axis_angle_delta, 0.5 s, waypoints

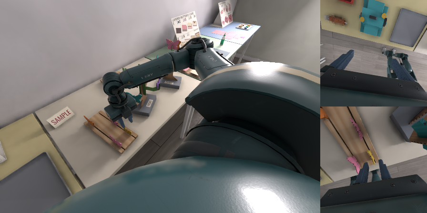R 405 -224 100, -1 -1 -100, -11 -99 1, 30. L 368 475 393, 0 0 -100, 0 -100 0, 110. Base. Head -51 47. Camera 80 -61 558, 43 -53 -73, -77 -63 0

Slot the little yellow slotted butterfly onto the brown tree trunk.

right position: 0.4 0.6 -3.2; rotation: 0.05 -0.05 1.00 11.3
left position: 0.0 0.0 0.0
base: 0.0 0.0 0.0
head: 0.1 0.0
